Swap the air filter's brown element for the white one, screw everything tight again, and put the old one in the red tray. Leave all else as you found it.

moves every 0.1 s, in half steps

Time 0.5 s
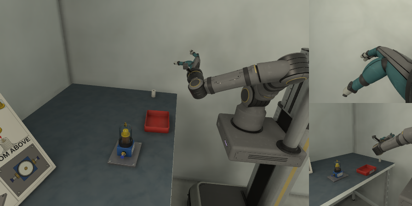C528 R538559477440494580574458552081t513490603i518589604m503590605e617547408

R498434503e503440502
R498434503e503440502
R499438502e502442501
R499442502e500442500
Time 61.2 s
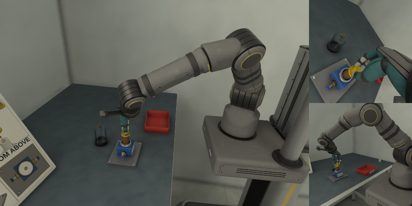C528 R481607394500600499471500596012t513526604i518550605m503551604e562528383

R502498501500356500500t502524490i499487495m500495498
R502498501500358500500i499486494
R501498503500366500500m501495498
R501500503500374500500
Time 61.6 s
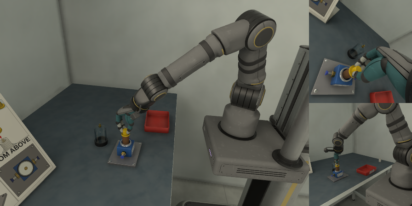C528 R481607394501600499418501557011t513527604i519550605m503551604e570517396

R501500503499390502500
R500498504499404502500
R500498504501418503500
R497498505501424503500e485498572
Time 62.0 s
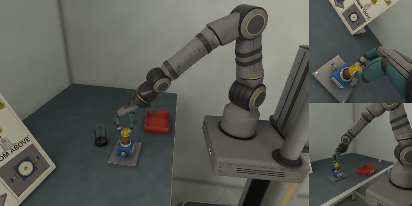C528 R482607394501600500400501495011t512528604i519551605m504552604e570514409

R497498505499424502500
R497498505497420501500
R495498504496418500500e469512567
R496498502496408500500
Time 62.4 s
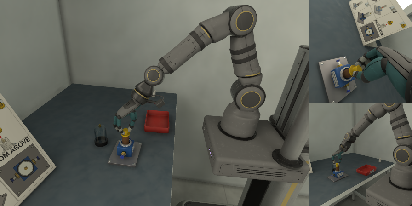C528 R482607394501600502411501455011t512529604i519551605m504552604e567515420

R495496502496390500500t503521491i498484494m500492497
R495496502496374500500
R495496502496362500500
R496498502496358500500
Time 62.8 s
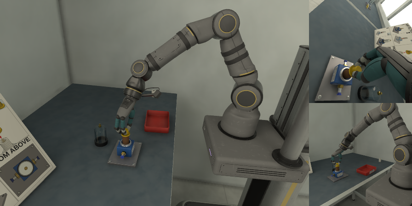C528 R482607394500600502454502411011t513527604i519550605m503550604e558520429

R496498502496358500500
R497498501497358498500t502524490i498486494m501495498
R497498501498358499500
R497498501499368497500t501514496i499492497m500498499
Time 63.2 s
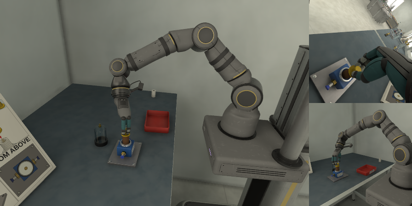C528 R482606394499600500529501404011t514527604i518551605m504550604e543533432

R499498502499388497500t499501500i501499500m499500500
R499498502499418497500t499499500i501500500m499501500
R499498502499450497500t498499500i501501500m500502500
Rt498498500i500501500m500503500
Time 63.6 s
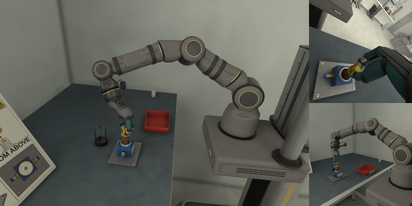C528 R481606394499600500573500431014t515525605i519553605m503551604e535543428

Rt499498499i500502499m500503500
Rt499494499i499506499m500506500
R501500503t499495500i499506500m500506501
hold
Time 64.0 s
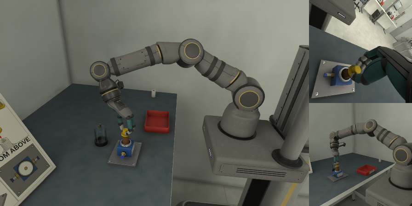C528 R481606394500600500576500434024t513520604i518557605m503556604e534544427

R501500503500508500500t499499501
R501498503500522500500
R501498503500548500500
R502498501500584500500
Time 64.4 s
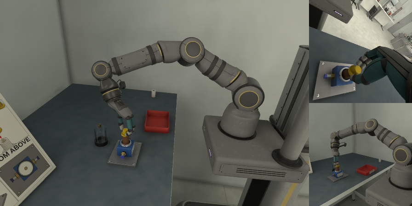C528 R481606394500600500569500427027t513519605i518559605m503558605e535542428

R500498500500612500500
R502498501500632500500
R501498503498640499500
R500500504498644499500
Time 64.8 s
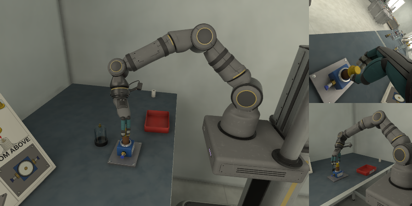C528 R481606394500600500512500401027t513519605i518559605m503558605e546530433

R500500504498644499500
R500500504500644500500
R502500505500640500500
R502500505500630500500
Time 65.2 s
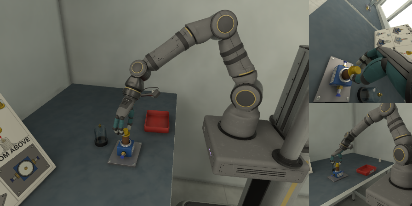C528 R481607394501600500440501420027t513519605i518559605m503558605e560519428

R502500505502620501500
R501498503501606503500
R498494499500592504500
R499492497498580503500
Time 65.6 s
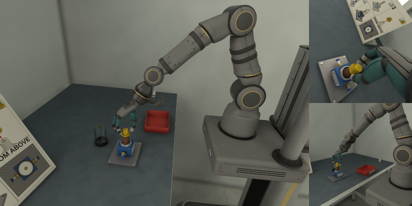C528 R482607395502600501405502469027t513519605i518559605m503558605e568514416

R498494496498576503500e522498428
R498494499501578503500
R495496502503586502500
R494494503503592502500m501501500e505516422
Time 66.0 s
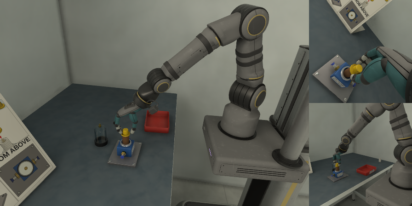C528 R482607394502600498401502511027t513519605i518559605m503559605e571514405

R494492503505608503500
R495492504505624503500
R496494502505636503500
R497496501504640500500
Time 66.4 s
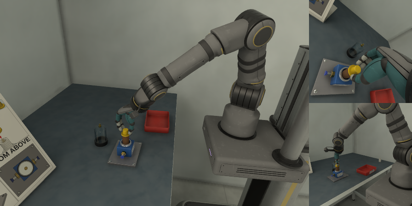C528 R482607395501600498425502567028t513519605i518559605m504559605e569519392

R499498497504642500500
R501500498503642499500
R502500497503642499500
R503502499501640498500t500504500i500498500m500498500
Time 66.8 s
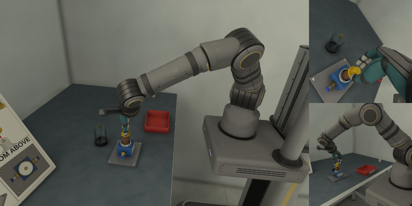C528 R481606395499600499493501600028t513519605i518559605m504559605e559531382

R503502499499622497500t500507500i500495500m500492500
R503502499499600497500m500495500
R503500499499564497500t500506500i500495500m500495500
R502500501t500503500i500495500m500495500
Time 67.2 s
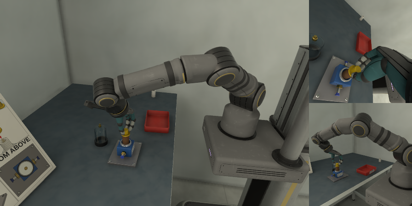C528 R481606394499600500549500587017t513525605i518555605m504554605e547542382

Rt500502499i500498500m499500500
Rt501511497i499495498m500498499
R501500503500486500500t502520493i499489496m500496498
R501498503500468500500t503526489i499485494m500493497
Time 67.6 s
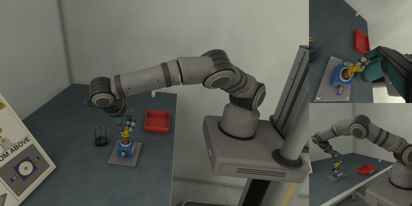C528 R481606394500600500553500585013t512527605i518553605m504552605e546544382

R501498503500432500500
R500498504500400500500t503525489i499484494m500493497
R500498504500374500500
R502496505500362500500
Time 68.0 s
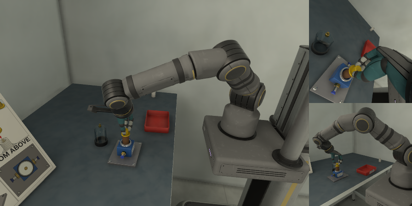C528 R481607394500600499513501599011t513528604i518552605m503550604e554535381

R501498503503358499500
R501498503502356501500
R501498503502354501500t503524490i500486495m501495498
R501498503500354500500t503523491i500487495m501496498
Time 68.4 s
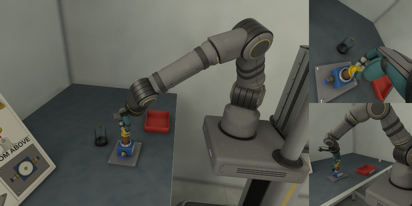C528 R481606394500600500441500581011t512527605i518551605m503549604e567522388

R501498503500360500500i499488495
R501500503500368500500t502521492i499489496
R501500503500382500500m500497499
R499500502499398502500t502521492
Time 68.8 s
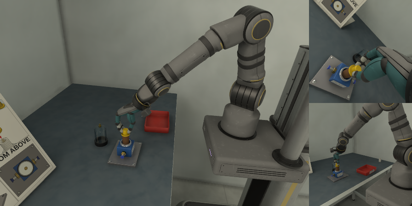C528 R482607394502600500402502522011t513528604i518552605m503551604e571515403

R499498502501412503500t502522491i499486495m500495498
R498498503501420503500t503523490i498485494m501493497e486498573
R498498503501422503500
R496498502499420502500
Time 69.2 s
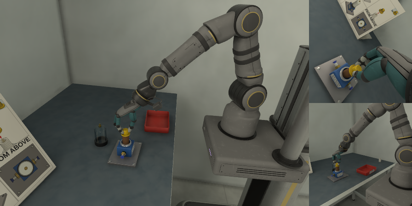C528 R482607394501600501403502477011t513529604i519553605m503551605e569514414

R496498502496416502500t503523490i498484494e472512567
R497498501496406502500t503524490i499483493
R497498501496390502500
R498498499496374502500t502524490
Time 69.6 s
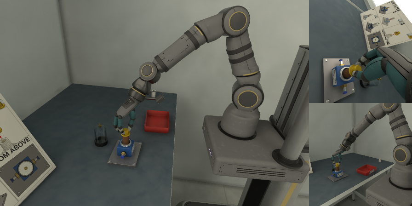C528 R482607395501600501424501434011t513529604i519552605m504551605e564516424

R498498499497362501500
R498498499497358501500
R498498499497356501500t504524490i497486495
R498498499497356501500
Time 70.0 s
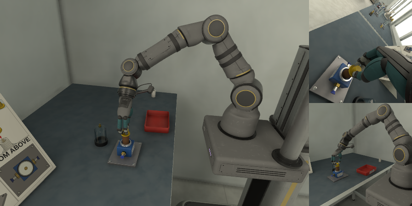C528 R482606394500600501479501402011t512528604i519551605m504551605e551526432

R498498499498356499500
R500498500500364500500t502515495i500491497m500496498
R500500500500384500500t499503499i501498499m500499500
R502500501500412500500t498499500i501500500m500501500
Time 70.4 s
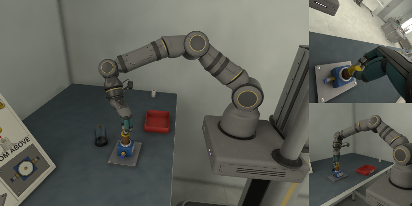C528 R481606394500600500558500418012t514527605i518553605m504550605e538539430

R502500501501446498500t498499500i501501500m500502500
Rt499499500i501501500m500503500
Rt499498500i501502500m500504500
R500500500500496500500t499493499i500506500m500507500
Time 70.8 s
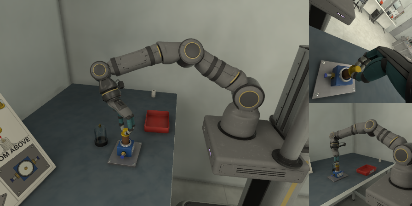C528 R481606394500600500575500434017t513524605i519554605m504553605e534544427

R500498500i499505500
Rt500496500
hold
R499498502500510500500
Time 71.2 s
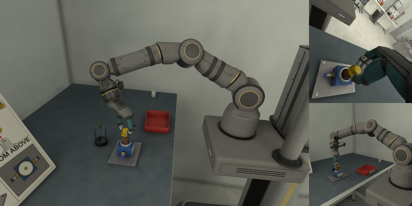C528 R481606394500600500576500434028t512519605i518559605m504559605e534544427

R499500502500526500500m500500501
R501500503500556500500
R501500503500590500500
R502498501500618500500
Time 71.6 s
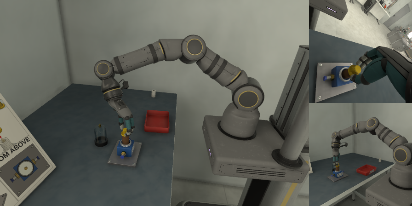C528 R481606394500600500558500419028t512519605i518559605m504559606e537540430

R502498501500634500500
R501498503500642500500
R501498503499644502500
R500498504499644502500
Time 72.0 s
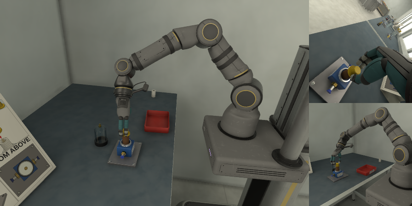C528 R481606394500600501499501400027t512519605i518559605m504559606e551526433

R502500505499644502500
R502500505500638500500
R502500505500628500500
R501500503500618500500
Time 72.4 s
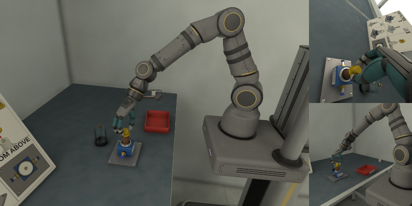C528 R482607394501600501424501435027t512519605i518559605m504559606e563517425

R499498502499602502500
R498494499498588503500
R498494499500578504500
R499494497501576503500e522500428
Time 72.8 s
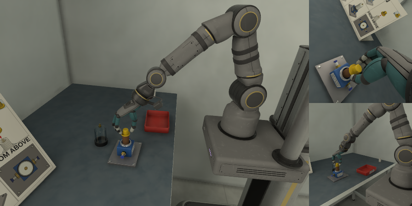C528 R482607395502600500402502481027t512519605i518559605m504559606e569514413

R498494499501582503500
R495494502502590504500
R494492503502600504500
R494492503505614503500e490528416
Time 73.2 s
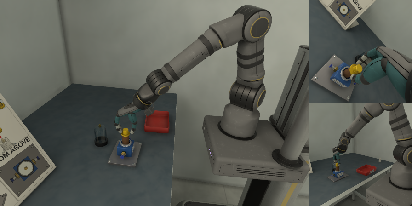C528 R482607394502600498404502527028t512519605i518559605m504559606e571515402

R495492502505628503500
R496494502506638501500
R497496501504642500500
R500498500504642500500
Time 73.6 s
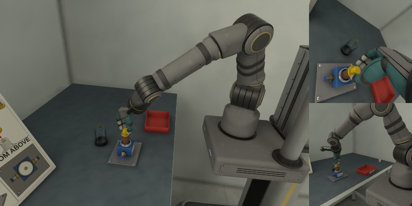C528 R481606395500600499444501583028t512519605i518559605m504559606e566522389

R501500498503642499500
R504502498501642498500
R504502498501636498500t500505500i500496500m500495500
R503502499499616497500t500506500i500495500m500494500
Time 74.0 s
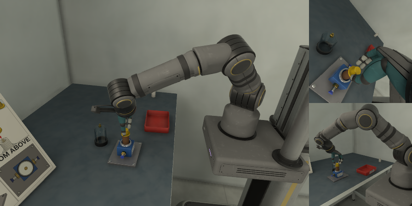C528 R481606394499600500517501598026t512520605i518559605m504558606e554535381

R501500498499590497500t500506500m500494500
R502500501499554497500t500506500i500495500m500494500
Rt500505500i500495500
Rt501503499i500499500m500499499
